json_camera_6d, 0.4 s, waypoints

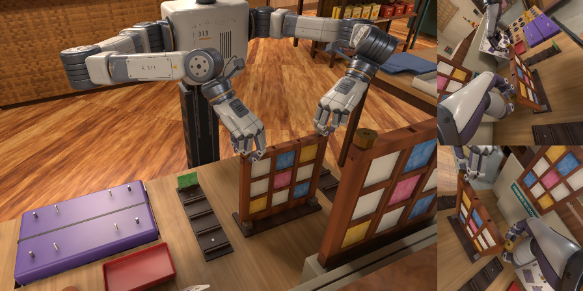R 63 15 719, 1 80 60, 77 38 -51, 29, tips 15 25 125, 24 69 125, 6 69 125, -10 39 65, -21 40 59. L 279 -43 784, 2 81 59, 79 -38 49, 10, tips 8 -35 123, 25 -63 126, 6 -57 124, -10 -43 56, -22 -42 51. Base. Camera 719, -3 -80 -60
{"right": {"position": [0.063, 0.015, 0.719], "rotation": [0.636, -0.474, 0.609, 0.771, 0.376, -0.513], "gripper": 0.029, "thumb": [0.015, 0.025, 0.125], "index": [0.024, 0.069, 0.125], "middle": [0.006, 0.069, 0.125], "ring": [-0.010, 0.039, 0.065], "little": [-0.021, 0.040, 0.059]}, "left": {"position": [0.279, -0.043, 0.784], "rotation": [-0.617, -0.456, 0.642, 0.787, -0.379, 0.487], "gripper": 0.010, "thumb": [0.008, -0.035, 0.123], "index": [0.025, -0.063, 0.126], "middle": [0.006, -0.057, 0.124], "ring": [-0.010, -0.043, 0.056], "little": [-0.022, -0.042, 0.051]}, "base": [0.000, 0.000, 0.000]}

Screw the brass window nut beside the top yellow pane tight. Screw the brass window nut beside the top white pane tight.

{"right": {"position": [0.063, 0.014, 0.719], "rotation": [-0.136, -0.594, 0.793, 0.990, -0.099, 0.096], "gripper": 0.019, "thumb": [0.015, 0.031, 0.125], "index": [0.024, 0.065, 0.125], "middle": [0.006, 0.064, 0.125], "ring": [-0.010, 0.040, 0.066], "little": [-0.021, 0.040, 0.059]}, "left": {"position": [0.276, -0.046, 0.787], "rotation": [-0.613, -0.460, 0.643, 0.790, -0.381, 0.480], "gripper": 0.000, "thumb": [0.019, -0.059, 0.114], "index": [0.021, -0.048, 0.120], "middle": [0.006, -0.047, 0.117], "ring": [-0.010, -0.043, 0.056], "little": [-0.021, -0.041, 0.051]}, "base": [0.000, 0.000, 0.000]}
